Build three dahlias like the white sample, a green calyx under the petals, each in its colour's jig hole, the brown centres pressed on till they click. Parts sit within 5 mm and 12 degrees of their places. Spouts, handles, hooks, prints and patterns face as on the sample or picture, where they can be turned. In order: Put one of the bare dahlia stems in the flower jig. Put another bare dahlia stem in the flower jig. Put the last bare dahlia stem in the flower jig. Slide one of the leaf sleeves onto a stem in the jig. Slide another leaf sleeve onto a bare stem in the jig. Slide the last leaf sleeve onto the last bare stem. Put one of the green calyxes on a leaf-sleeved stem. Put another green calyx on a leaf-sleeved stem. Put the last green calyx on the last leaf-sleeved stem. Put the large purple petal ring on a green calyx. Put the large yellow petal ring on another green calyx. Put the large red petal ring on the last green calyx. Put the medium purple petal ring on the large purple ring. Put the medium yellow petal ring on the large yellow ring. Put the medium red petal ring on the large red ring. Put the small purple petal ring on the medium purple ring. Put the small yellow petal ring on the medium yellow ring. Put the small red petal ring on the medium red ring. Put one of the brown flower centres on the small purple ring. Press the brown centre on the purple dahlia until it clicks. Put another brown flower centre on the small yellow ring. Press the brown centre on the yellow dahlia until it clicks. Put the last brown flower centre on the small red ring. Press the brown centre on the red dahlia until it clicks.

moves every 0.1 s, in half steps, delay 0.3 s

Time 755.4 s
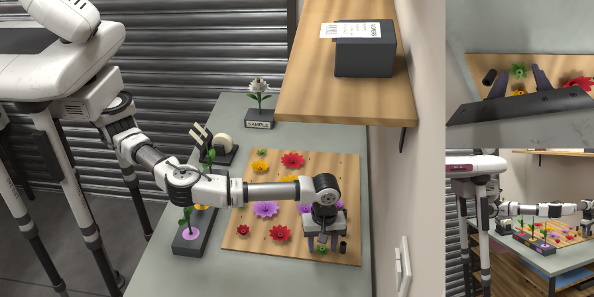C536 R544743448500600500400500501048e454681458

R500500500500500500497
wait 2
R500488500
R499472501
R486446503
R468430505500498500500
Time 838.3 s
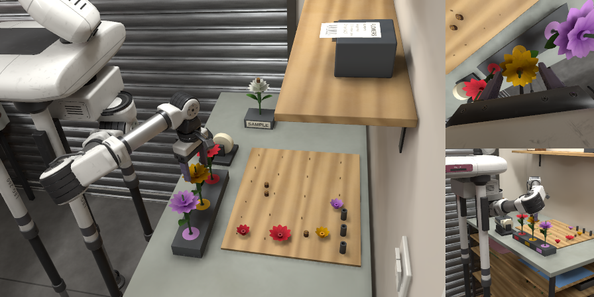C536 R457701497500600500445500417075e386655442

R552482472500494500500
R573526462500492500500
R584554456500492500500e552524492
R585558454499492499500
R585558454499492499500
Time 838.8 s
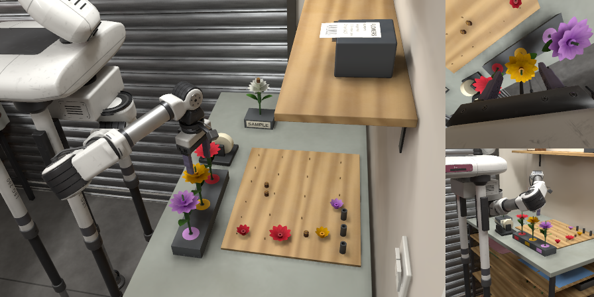C536 R464694493500600500447500415075e393654441

R585558454499492499500
R588560454499492499500
R588560454500492497500
R587558453500492497500
R585558454499492499500
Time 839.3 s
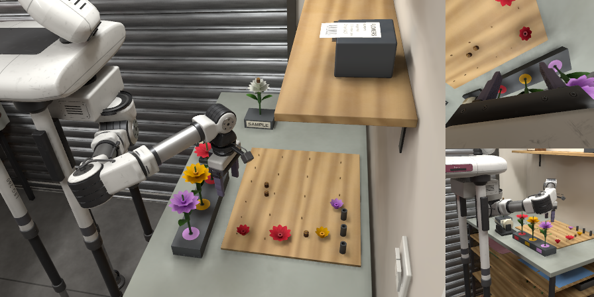C536 R485709481499600500453500412079e407661440

R585558454499492499500
R584562456499494499500
R571566463499494499500
R553570473
R531558485
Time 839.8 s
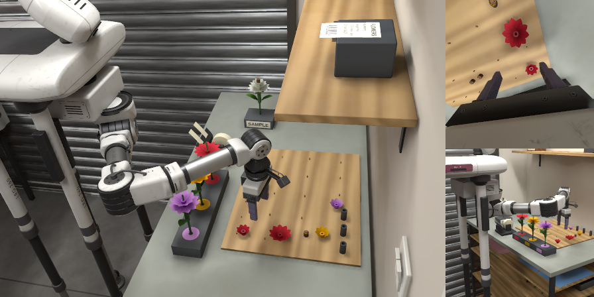C536 R506723469500600500459500409079e422669442

R513540493500498497500
R503520497
hold
hold
hold
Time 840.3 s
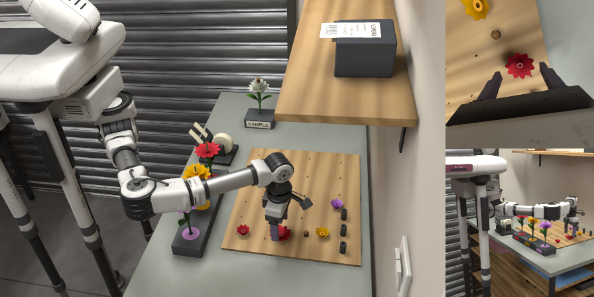C536 R516737464500600500461500408079e427676443

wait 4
R500504500
R500508500
R500512500
R501510501
R501510501
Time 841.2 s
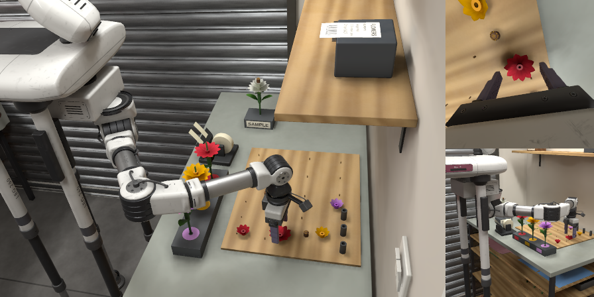C536 R516738464501600500461500408079e427676443

R500510500
R499510499
R500508500500502500497
R500506500
R500504500
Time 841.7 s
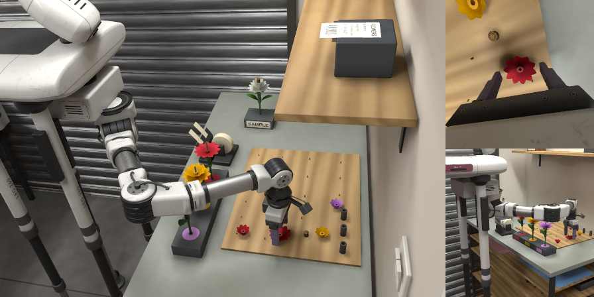C536 R516740464501600500461500408079e427677443

R500502500500500500497
hold
R500500500500500500497
hold
R500500500500500500497
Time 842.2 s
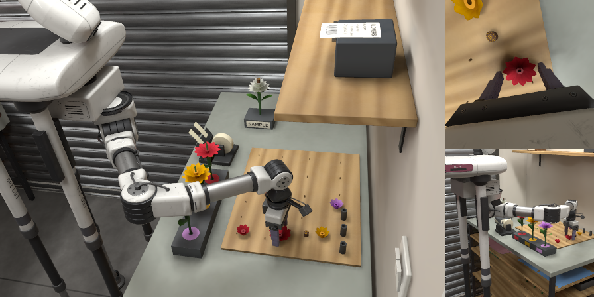C536 R516741464501600500461500408073e427678443

hold
R500500500500500500497
hold
R500500500500500500497
hold
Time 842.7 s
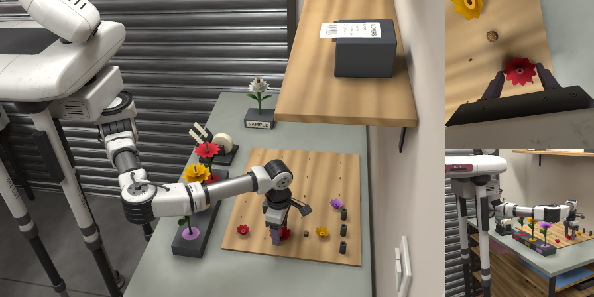C536 R516741464501600500461500408064e427678443

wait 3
R500488500
R499472501
R492448509
R481432523
R463430545500502500500
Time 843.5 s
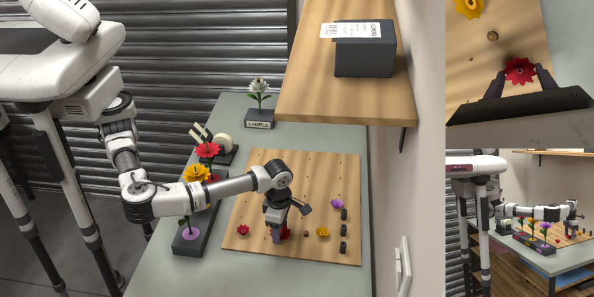C536 R516739464501600500461500408063e427677443

R446436562500504500500
R437444572501506501500
R437446575501506501500
R438448576501506501500
R437448578500506503500
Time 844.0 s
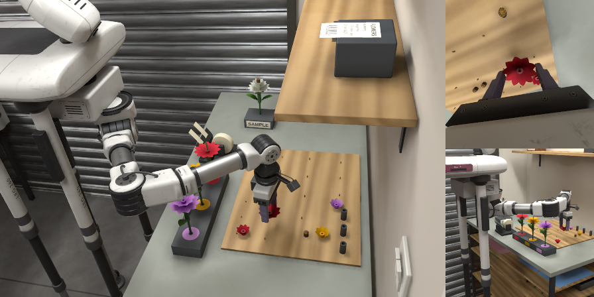C536 R506723476501600500459500409063e421668442

R435448576500506503500
R435448576500506500500
R437448575500506500500
R437446575501506501500
R438446576501504501500
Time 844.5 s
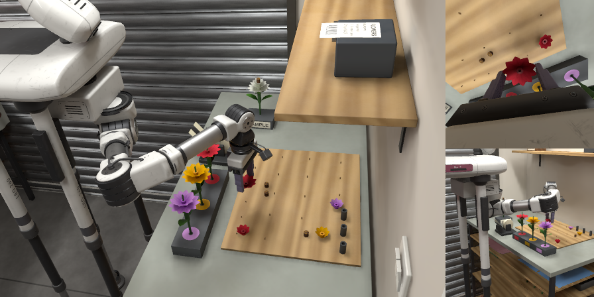C536 R490710496501600499454500411063e417659442

R438448576501504501500
R437448578501506501500
R437448575501506501500
R439454572501506501500
R448466563
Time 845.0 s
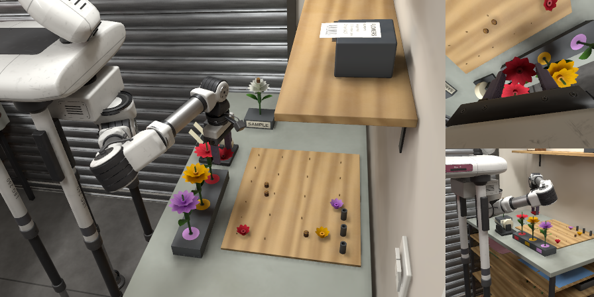C536 R475696515501600499450500413063e417649445

R466490545
R484510523503502500500
R496516507
hold
hold
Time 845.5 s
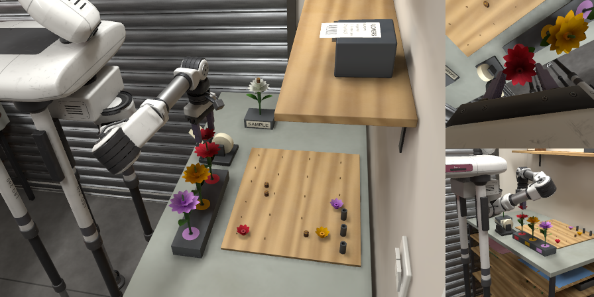C536 R464691528500600500447500415063e420641449

hold
R500502500
R500506500
R500510500
R500512500
R500512500
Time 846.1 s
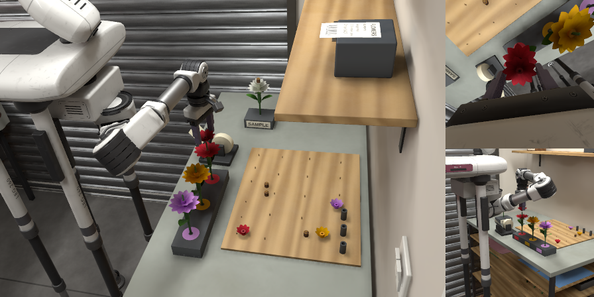C536 R464692528500600501447501415063e420642449

R500510500
R500510500
R501512499
R501512499
R503510500
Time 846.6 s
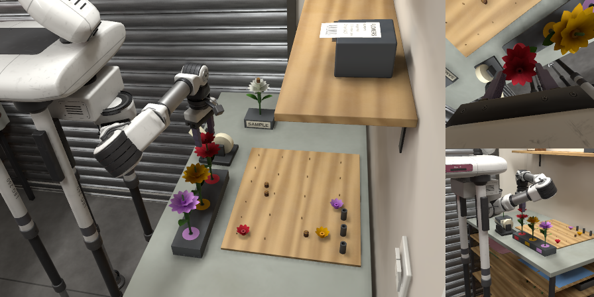C536 R464695528500600501447501415063e421643449

R500510500
R500512500
R500512500
R500512500
R500510500
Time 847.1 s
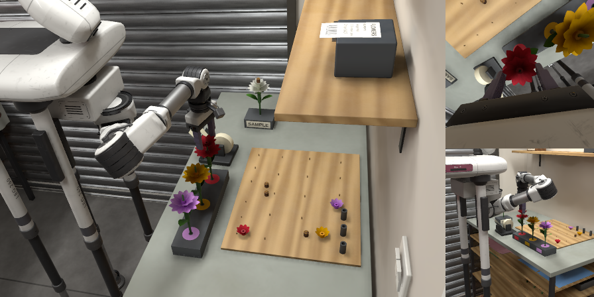C536 R464698528500600501447501415063e421644448

R500510500e499494504
R500510500e499494504
R500510500e500498503
R500506500500500500515e503502500
Re503502500
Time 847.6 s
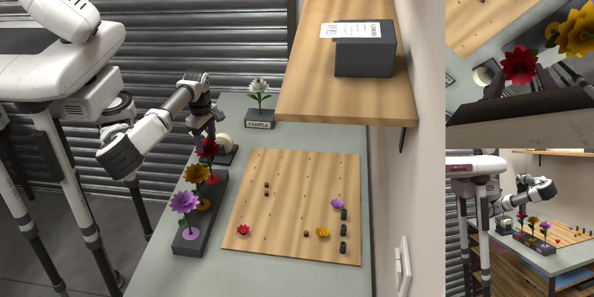C536 R464701528500600500447501415063e421644448

hold
hold
hold
hold
hold
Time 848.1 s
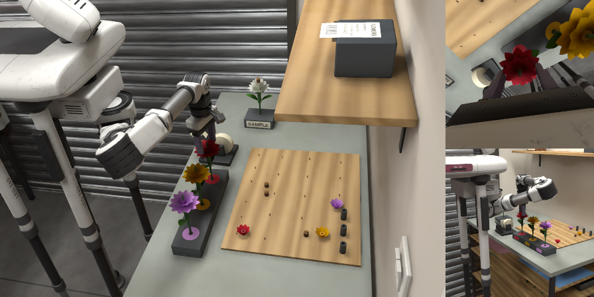C536 R464702528500600500447500415072e421645448

hold
R500488500
R501474499
R513452495
R528446491500500500497
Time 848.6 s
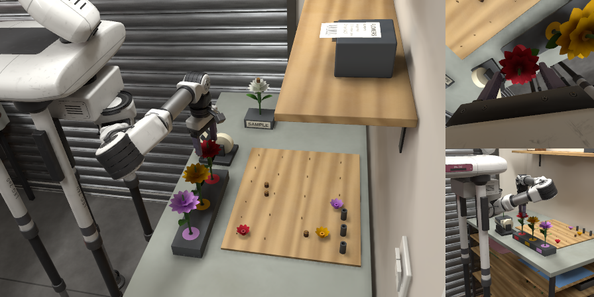C536 R464701528500600500447500415078e421644448

R558472480
R584512470
R598536464500502500500
R601540464499502499497e538522506
R600540465499502499500e540518510
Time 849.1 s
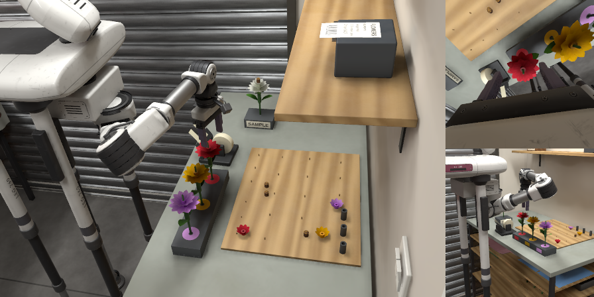C536 R475694524500600501447500415075e424644449

R600540465499502499497
R601542464
R601542464500500497497
R601540467
R601540467500500497497
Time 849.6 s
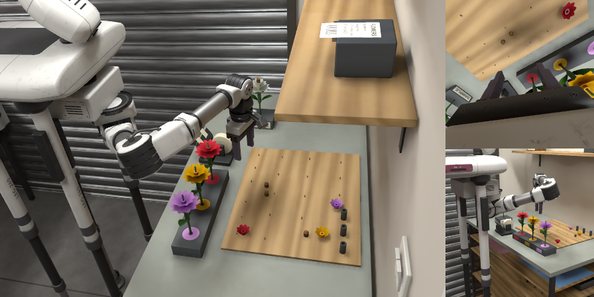C536 R499704515499600500445500416069e435650452

R602542465499502499500
R601542464500502500497
R601540464
R601540464500500497497
R602542465
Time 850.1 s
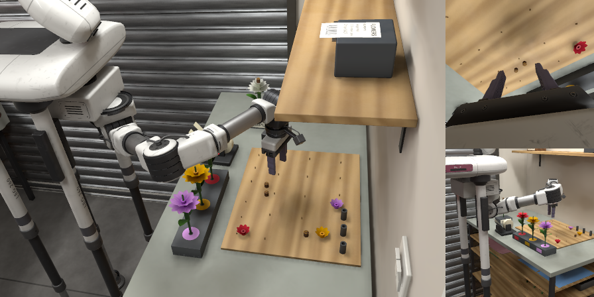C536 R524714506499600500445500417060e448658457

R602542465499502499497
R602542465499502499500
R597544465
R583552471
R565560479
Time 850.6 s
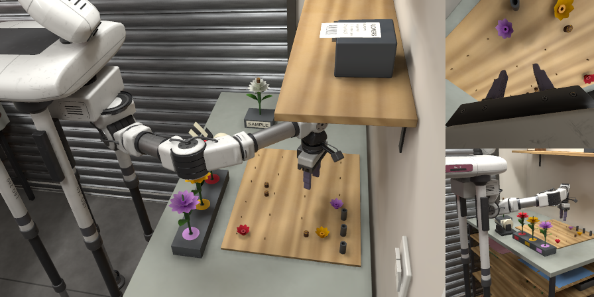C536 R549723496499600500444500417054e463666469

R541554486
R518540495
R504520498
hold
hold
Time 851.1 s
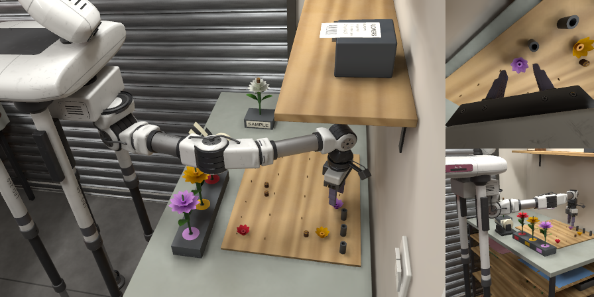C536 R563736491500600500444500417054e473674481

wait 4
R500502500
R500506500
R500510500
R500512500
R500512500
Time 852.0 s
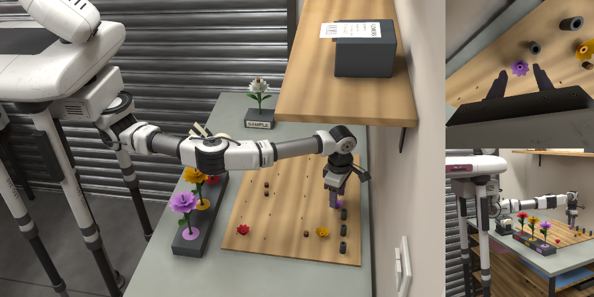C536 R563737491501600500444500417054e473675480

R500512500
R500510500500500500497
R500508500
R500506500
hold
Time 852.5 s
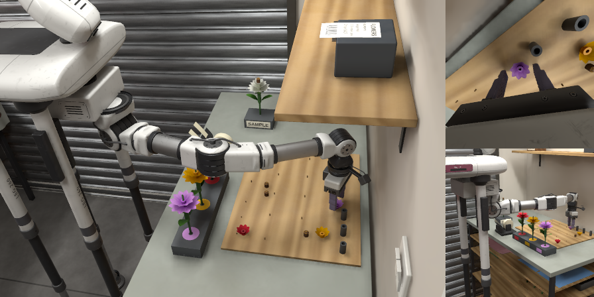C536 R563740491501600500444500417054e473676480

hold
R500500500500500500497
hold
R500500500500500500497
hold
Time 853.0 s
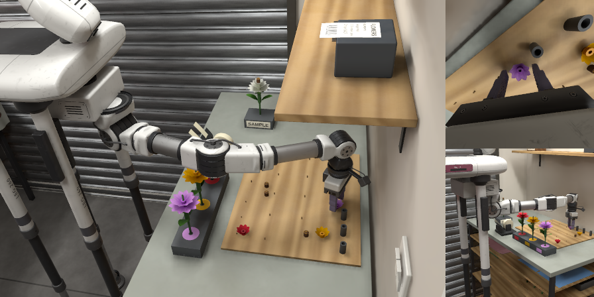C536 R563741491501600500444500417048e473677480

R500500500500500500497
hold
R500500500500500500497
hold
R500500500500500500497
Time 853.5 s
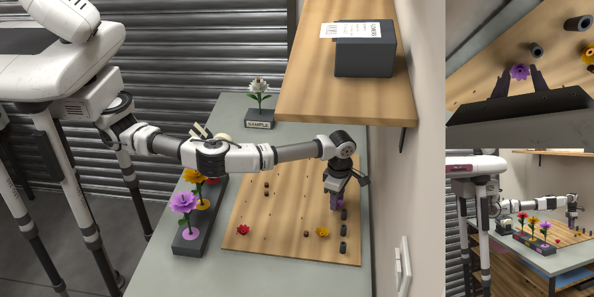C536 R563741491501600500444500417042e473677480

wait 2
R500486500
R497470500
R482446496
R459432491
R430432483
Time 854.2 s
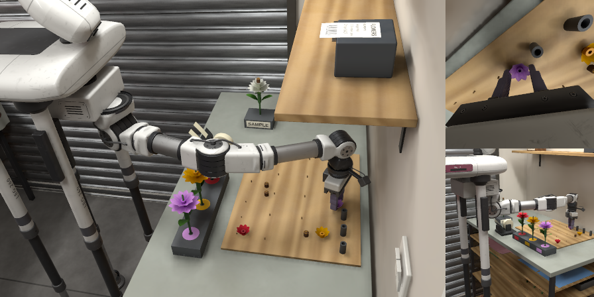C536 R563739491501600500444500417038e473675480

R405446478501502501500
R393456476
R391458476
R391458476
R389458477501502501500
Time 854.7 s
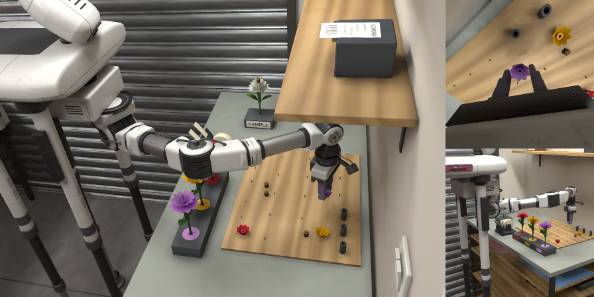C536 R548725488501600500443500418038e457666463

R391458476
R391458476500502503500
R391458476
R392458477501502501500
R391458476
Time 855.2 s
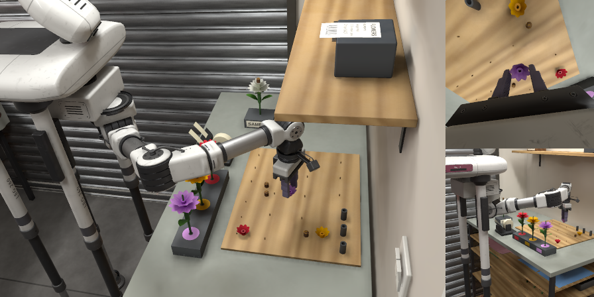C536 R520714482501600500443500418038e433658448

R391458476501502501500
R391458476
R393458476
R392458474500502503500
R391458476e387488505
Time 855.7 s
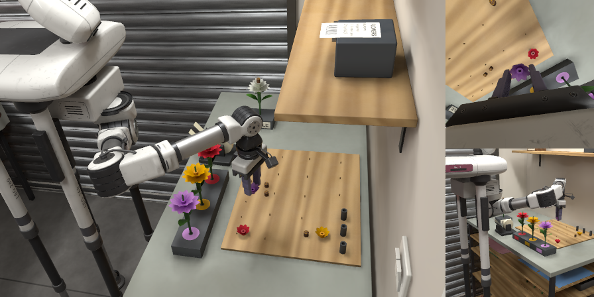C536 R493704477501600500441500419038e406653442

R391458476e386490512
R393460476500502500500
R399464475
R409472479
R439494486e431496526
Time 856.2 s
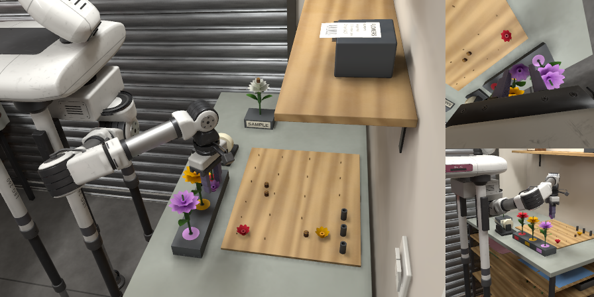C536 R465693471500600500441500420038e378651444

R469514492e454478525
R491516497e479478516
R497508500
hold
hold
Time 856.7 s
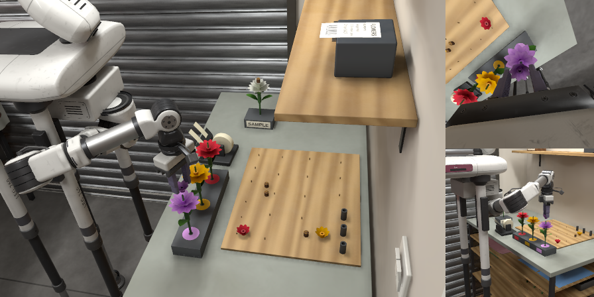C536 R449691467500600500440500420038e362649450

hold
R500502500
R500506500
R500510500
R501512499
R501512499
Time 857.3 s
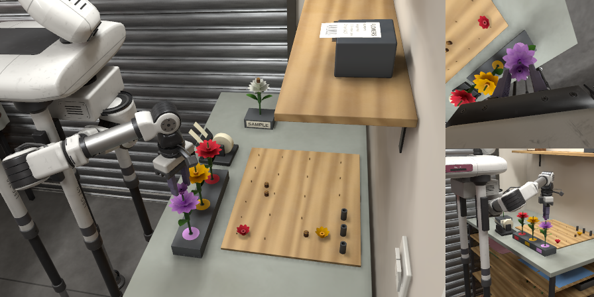C536 R449692467500600500440500420038e362650450

R500512500
R500510500
R500510500
R500510500
R500512500
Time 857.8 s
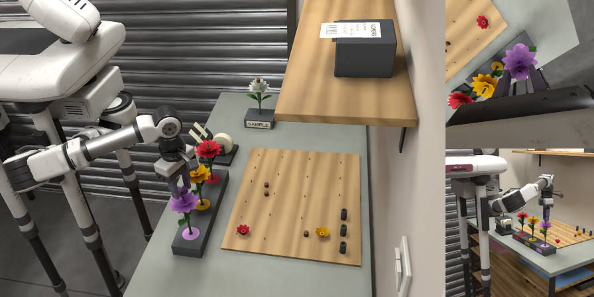C536 R449695467500600500440500420038e361651450

R499512499
R500512500
R500508500500502500515
hold
R500500500500500500500
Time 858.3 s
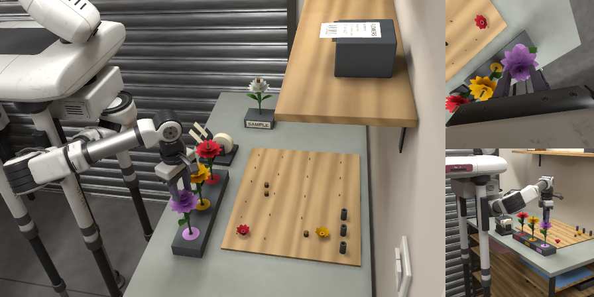C536 R449698467500600500440500420038e361653449

hold
hold
hold
hold
hold
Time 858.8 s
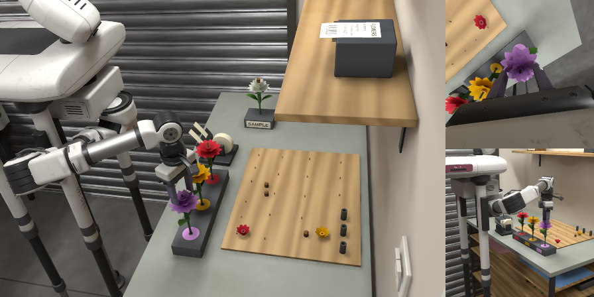C536 R449698467500600500440500420053e361653449

hold
hold
R500488500
R504474498
R521464498
R544468498500498500500
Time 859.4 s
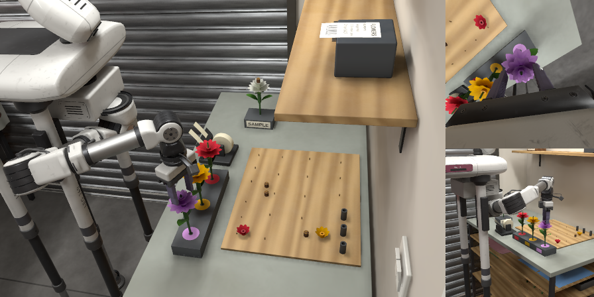C536 R449698467500600500440500420053e361652449

R575492497500496500500e576478481
R596520498500494500500e597488477
R606538496500494500500e606498476
R609542496500494500500e607508481
R606544496500494500500e603514485
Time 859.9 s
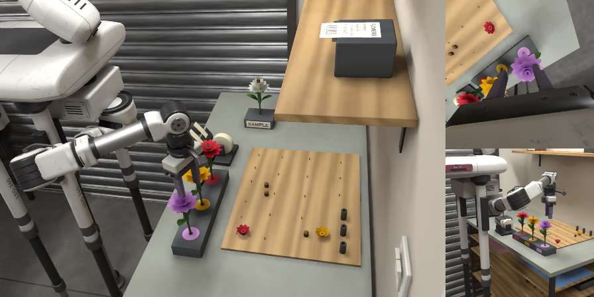C536 R460693467500600500441500419053e375648446

R606546496e603518491
R606546496500496497500
R607546498500494497500
R606548496499494499500
R606548496499494499500
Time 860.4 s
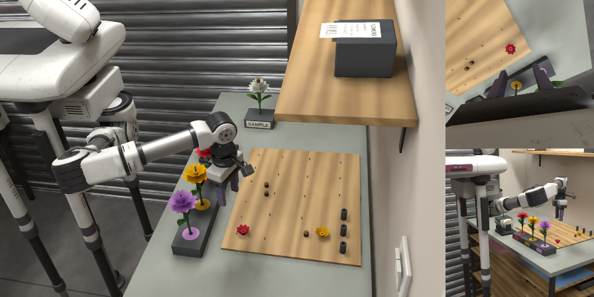C536 R486703465499600500445500417053e402651442

R606548496499494499500
R606548496
R606548496499496499500
R606548496500494497500
R607548495500494497500
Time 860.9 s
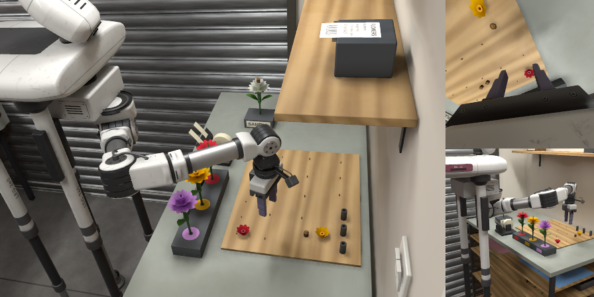C536 R513715464499600500449500414053e427659446

R605550495500494500500
R589558497499496499500
R568564498499496499500
R538556498
R517540497
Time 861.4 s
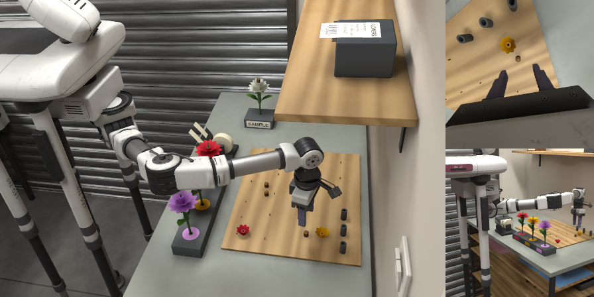C536 R539726463499600501453500412053e451668457

R503522497
hold
R500502500
hold
hold
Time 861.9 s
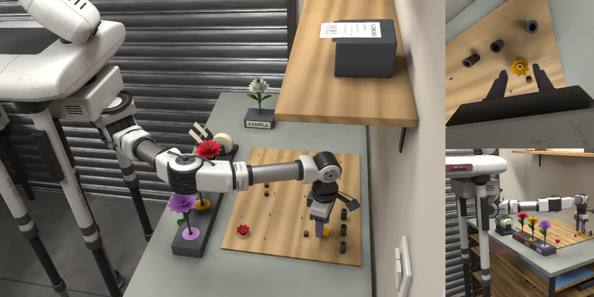C536 R546737462500600500454500411053e456673460

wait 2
R500502500
R500506500
R500510500
R500510500
R500510500
R500512500
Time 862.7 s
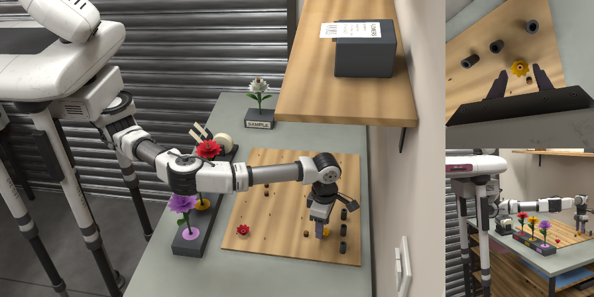C536 R546738462500600500454500411053e456674460

R500512500500500500497
R500510500
hold
R500502500
hold
